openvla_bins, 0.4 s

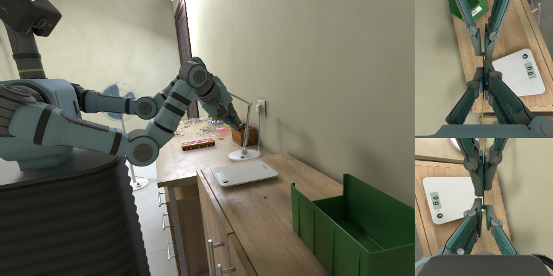R 92 -53 793, 56 50 66, 78 -60 -21, 6. L 84 -79 841, 54 80 -25, -78 59 22, 0. Camera 1195, -11 -96 -26

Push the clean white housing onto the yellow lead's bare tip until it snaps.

129 132 122 128 128 128 0 128 128 128 128 128 128 0
